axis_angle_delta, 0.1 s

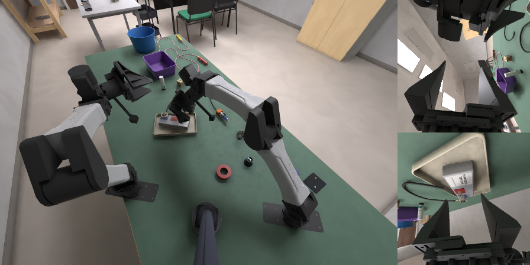R 403 167 878, 3 63 -78, -100 2 -2, 71. L 366 273 1060, 77 -63 -2, 31 41 -86, 75. Camera -87 12 1436, 59 10 -81, 16 -99 0

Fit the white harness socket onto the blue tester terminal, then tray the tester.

right position: -0.1 -0.1 1.1; rotation: 0.89 -0.45 -0.06 1.0; gripper: 7.4
